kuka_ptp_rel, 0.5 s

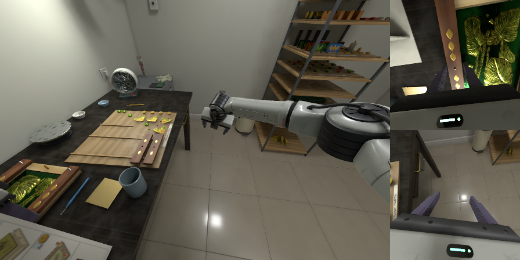R joints 92 4 -108 58 -108 59 79, 688 -21 86, 52 0 -85, -22 -97 -14, 96. L joints 88 117 -103 111 86 -76 -6, 215 575 42, 0 0 -100, 0 100 0, 52. Torso joints 300. Base. Camera 154 11 528, 75 10 -65, 14 -99 0

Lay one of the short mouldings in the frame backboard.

R: PTP_REL {A1 -0.05, A2 -0.03, A3 0.01, A4 -0.11, A5 0.02, A6 -0.03, A7 -0.07}
L: PTP_REL {A1 -0.15, A2 -0.05, A3 5.18, A4 1.19, A5 1.70, A6 -4.75, A7 0.99}
L: GRIP(54.7)
